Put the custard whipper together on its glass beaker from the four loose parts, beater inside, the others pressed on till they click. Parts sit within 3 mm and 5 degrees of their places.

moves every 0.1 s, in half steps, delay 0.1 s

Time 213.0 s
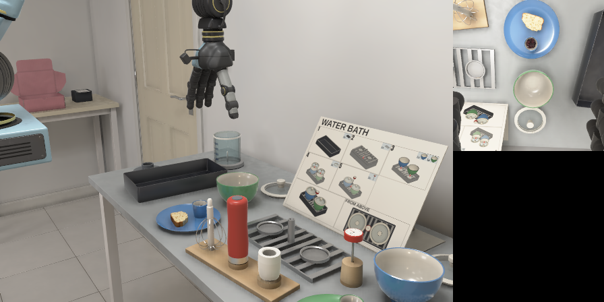C517 R488559564500600500447500585152t500408676i530590678m500590678r470590678e413417513

hold
Ri500503499r500503499
Ri500513494r500513494
Ri500520490r500520490
Ri500528482r500528482
Ri500522485r500522485
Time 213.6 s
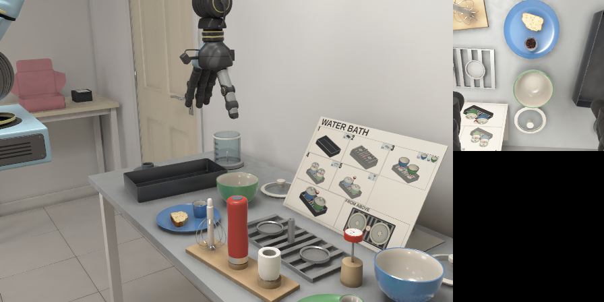C517 R488559564500600501447500585152t500408676i530605671m500590678r470605671e413417513

Ri500515489r500515489
Ri500507494r500507494
hold
hold
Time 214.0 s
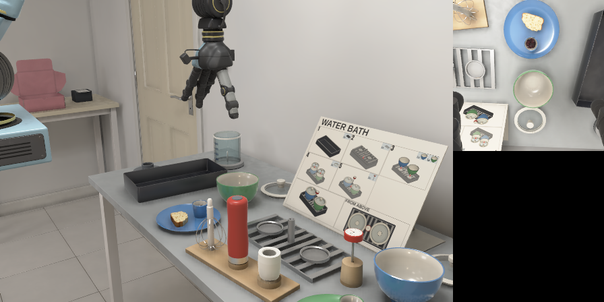C517 R488559564500600501447500585152t500407676i530623659m500590678r470623659e413417513

R501500497t500504500m500497500
R498502492t500507500m500493500
R498506483t500510500m500490500
R497510477500502500500t500511500m500490500
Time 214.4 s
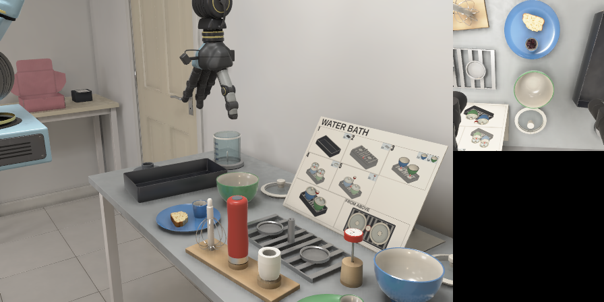C517 R488559563500600500447500585149t500413676i530621661m500585679r470621661e413417513

R497516468500506500500t500510499m500490499
R497520459500508500500t500508499m500490499
R497524450500512500500t500506499m500489499
R496526444500518500500t500506500m500489500
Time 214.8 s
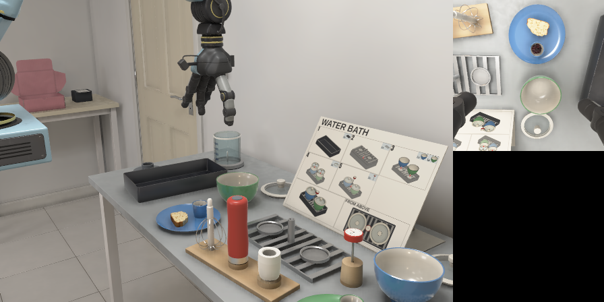C517 R487563556500600501451500587124t500424676i530621661m500571678r470621661e413416511

R496528442500522500500t500507500m500489500
R495528440500522500500t500508500m500489500
R496528439500522500500t500508500m500489500
R495528440498520501500t500509500m500489500
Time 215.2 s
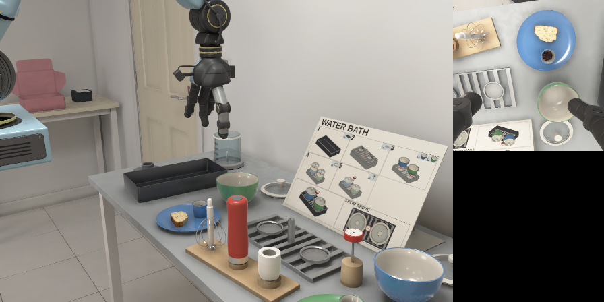C517 R486569542500600501466499594101t500432676i530621661m500557678r470621661e414416508

R496528442498522501500t500509500m500488500
R496528442500522500500t500509500m500488500
R496528442500522500500t500509500m500488500
R495528440500522500500t500509500m500488500
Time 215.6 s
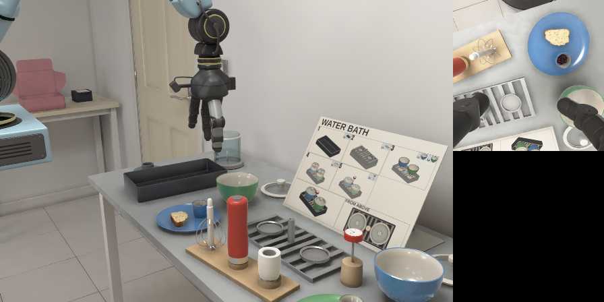C517 R485575531500600501481499598078t500442676i530621661m500543678r470621661e415417505

R497528441500522500500t500509500m500488500
R496530442498520501500t500509500m500489500
R496530442497520499500t500510500m500496500
R496532442499520498500t500511500m500496500
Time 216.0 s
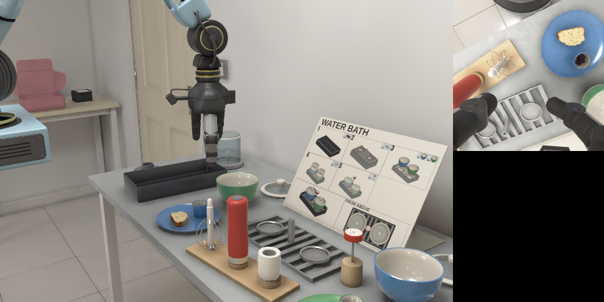C517 R484580520500600500494500600057t500450676i530621661m500531678r470621661e417418502

R496530446500518500500t500512500
R496530451500514500500t500512500
R497528459500508500500t500504500
R496524469500504500500t500511497i500502498m500483495r500502498
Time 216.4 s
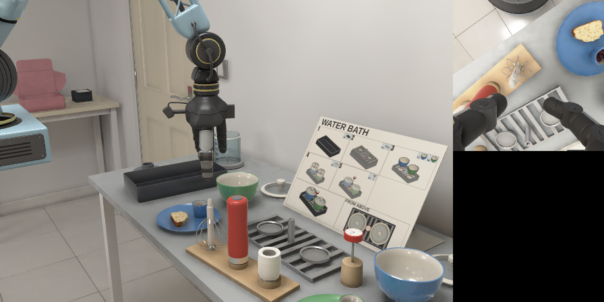C517 R484587509500600500506500600042t500463676i530621661m500529678r470621661e421420499

R499520480t500502500i500504496m500500501r500504496
R499516489t500505500m500503501
R501510497i500503497r500503497
Ri500503497r500503497
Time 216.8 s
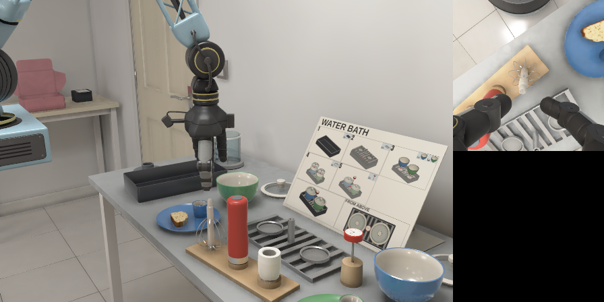C517 R483591506500600501507499600036t500468676i530620661m500527678r470620661e424422497

Ri500503497r500503497
Ri500503497r500503497
Ri500503497r500503497
R499502498t500502500i500507494m500498500r500507494
R502516495t500505500m500495500
R504534491
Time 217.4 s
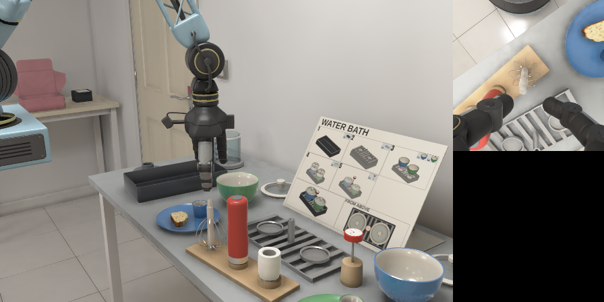C517 R483591505500600500507500600034t500470676i530619662m500528678r470619662e425422497

R505550488t500505500m500495500
R506556490t500505500m500495500
R502554495t500505500m500495500
R501548497t500505500m500495500
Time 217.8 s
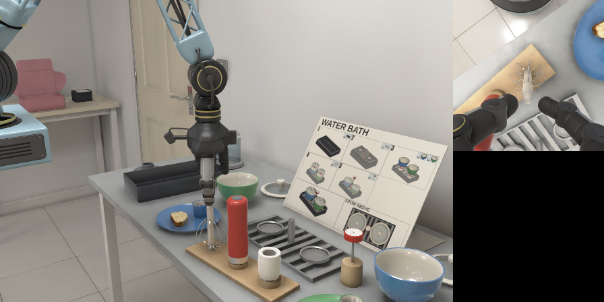C517 R484601503500600500507500600022t500476676i530625657m500521678r470625657e432427496

R500540500t500504500m500495500
R500532500t500504500m500495500
R498518501t500504500m500495500
Rt500501500m500498499
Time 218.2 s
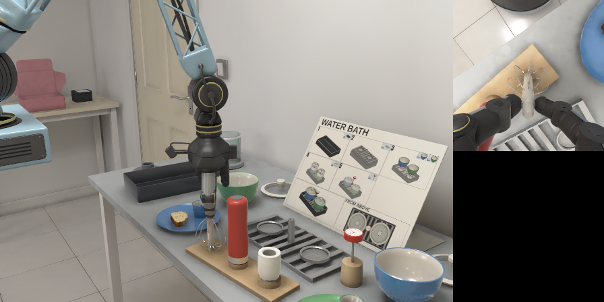C517 R484609503500600500507500600012t500480676i530625657m500516678r470625657e440433497

R499500498t500502499i500498502m500495498r500498502
Ri500495505r500495505
Rt500504499i500493506m500494498r500493506
Ri500493505r500493505
